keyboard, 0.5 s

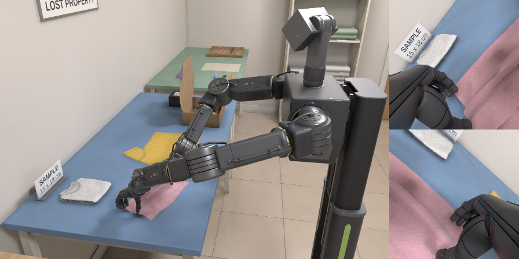R -133 793 1188, -1 100 1, -87 -1 49, 48, tips 13 9 105, 18 70 105, 3 70 105, -10 70 102, -23 72 92. L -244 793 1012, -1 100 1, 82 1 -58, 46, tips 13 -10 104, 18 -68 105, 3 -69 105, -10 -69 102, -23 -71 92. Base. Camera 821, 0 42 91, 100 1 0

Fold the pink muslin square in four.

R> f8 L> f9
